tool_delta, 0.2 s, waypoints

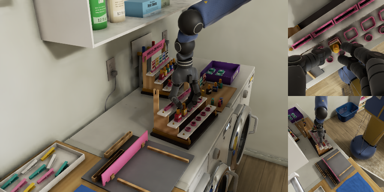R 153 573 1022, 4 100 5, 94 -5 34, 16, tips 0 -21 176, 15 19 178, -15 15 177. Camera 720, -2 46 89, 100 4 0

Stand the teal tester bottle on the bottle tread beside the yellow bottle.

R500500500500500500503t500498500i500501500m500505501
